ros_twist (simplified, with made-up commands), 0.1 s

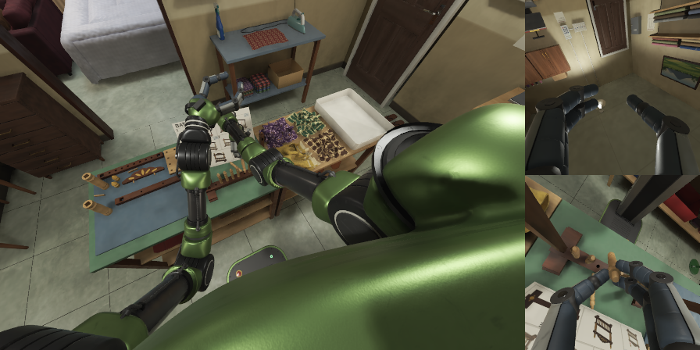R 613 -158 200, -53 10 -84, -46 80 39, 4, tips 0 -12 144, 12 13 147, -12 6 146. L 554 -153 631, 38 -90 23, 86 43 27, 39, tips 0 29 145, 12 -28 146, -12 -27 146. Base. Head -26 61. Camera 95 -29 942, 43 -21 -88, -43 -90 0

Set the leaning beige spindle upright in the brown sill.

right_twist: {linear: {x: -0.020, y: 0.019, z: -0.053}, angular: {x: 0.25, y: -0.77, z: 0.86}}
right_gripper: {position: 0.000}
right_thumb: {thumb_x: 0.000, thumb_y: 0.000, thumb_z: 0.000}
right_index: {index_x: 0.000, index_y: 0.000, index_z: 0.000}
right_middle: {middle_x: 0.000, middle_y: 0.000, middle_z: 0.000}
left_twist: {linear: {x: 0.000, y: 0.000, z: 0.000}, angular: {x: 0.00, y: 0.00, z: 0.00}}
left_gripper: {position: 0.040}
left_thumb: {thumb_x: 0.000, thumb_y: 0.000, thumb_z: 0.000}
left_index: {index_x: 0.000, index_y: 0.000, index_z: 0.000}
left_middle: {middle_x: 0.000, middle_y: 0.000, middle_z: 0.000}
cmd_vel: {linear: {x: 0.000, y: 0.000}, angular: {z: 0.00}}
head: {pan: 0.00, tilt: 0.00}
